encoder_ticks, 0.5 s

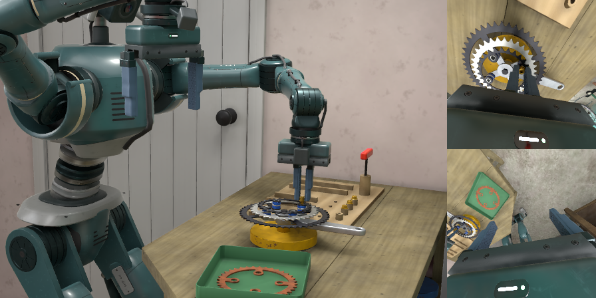R joints 146 57 -127 82 -63 106 -138, 436 -400 1206, 0 1 -100, -39 -92 0, 110. L joints 94 22 -99 83 95 -83 158, 510 80 954, -1 0 -100, 99 15 -1, 12. Torso joints 401. Base. Camera 945 -1261 1339, -42 89 -20, 90 43 1
3713,2695,601,2985,1326,3257,482,110,3123,2301,920,2989,3134,1101,3847,12,401,0,0,2048

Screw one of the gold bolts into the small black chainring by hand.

3713,2694,601,2985,1326,3257,482,110,3118,2299,919,2988,3128,1104,3826,8,401,0,0,2048
